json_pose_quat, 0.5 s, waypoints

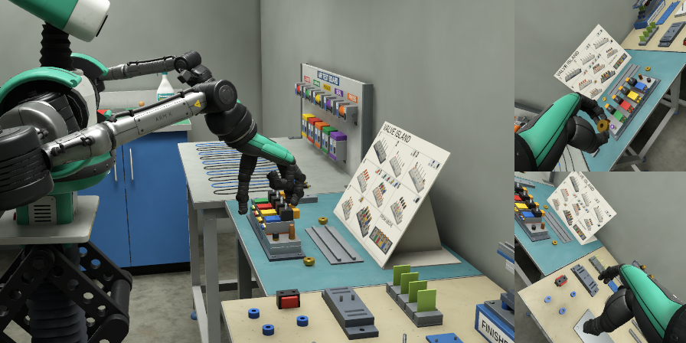R 398 -305 254, 1 -1 -100, 94 35 1, 82, tips 15 -2 124, 24 95 126, 7 95 125, -10 40 66, -21 39 59. L 396 307 253, 0 1 -100, -94 33 0, 17, tips 15 -31 124, 24 -63 125, 6 -62 126, -10 -43 56, -22 -42 51. Base. Camera 218 -1355 582, 15 96 -25, 99 -16 -2
{"right": {"position": [0.398, -0.305, 0.254], "rotation": [0.006, 0.570, 0.822, 0.000], "gripper": 0.082, "thumb": [0.015, -0.002, 0.124], "index": [0.024, 0.095, 0.126], "middle": [0.007, 0.095, 0.125], "ring": [-0.010, 0.040, 0.066], "little": [-0.021, 0.039, 0.059]}, "left": {"position": [0.396, 0.307, 0.253], "rotation": [0.004, -0.578, 0.816, 0.003], "gripper": 0.017, "thumb": [0.015, -0.031, 0.124], "index": [0.024, -0.063, 0.125], "middle": [0.006, -0.062, 0.126], "ring": [-0.010, -0.043, 0.056], "little": [-0.022, -0.042, 0.051]}, "base": [0.000, 0.000, 0.000]}

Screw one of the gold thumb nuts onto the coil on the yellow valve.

{"right": {"position": [0.399, -0.305, 0.254], "gripper": 0.083, "thumb": [0.015, -0.003, 0.124]}, "left": {"position": [0.437, 0.264, 0.221], "rotation": [0.005, -0.755, 0.656, 0.001], "gripper": 0.002, "thumb": [0.016, -0.050, 0.118], "index": [0.022, -0.053, 0.122], "middle": [0.006, -0.053, 0.121], "ring": [-0.011, -0.042, 0.056]}}
